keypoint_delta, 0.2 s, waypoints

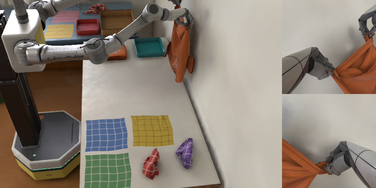R 273 777 1404, 61 79 8, 78 -62 10, 0, tips 17 40 135, 25 55 136, 6 55 137, -11 51 131. L 240 778 1670, 59 79 -18, -75 61 24, 0, tips 17 -44 135, 26 -53 136, 5 -53 135, -11 -51 131. Base. Camera 1288, 1 68 74, 100 -2 0

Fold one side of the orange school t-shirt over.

R493503499496502500497502500t507547472i492472485m499482490r500501500 L492503499499500500499500500t507454472i491527485m500514492 B500500500
